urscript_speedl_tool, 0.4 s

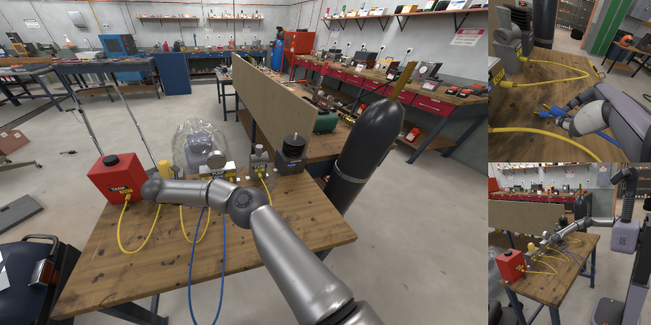R -139 506 389, 14 84 52, 97 0 -26, 4, tips 14 27 104, 14 50 105, 5 37 53, -8 37 47. Base. Camera 614, 0 64 77, 100 0 0

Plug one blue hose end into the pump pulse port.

speedl(in_tool([0.048, 0.011, 0.091, 0.25, 0.00, -0.40]), a=5)
rq_move(255)
set_thumb([0.000, 0.000, 0.000])
set_index([0.000, 0.000, 0.000])
set_middle([0.000, 0.000, 0.000])
set_ring([0.000, 0.000, 0.000])
set_base([0.000, 0.000, 0.000])
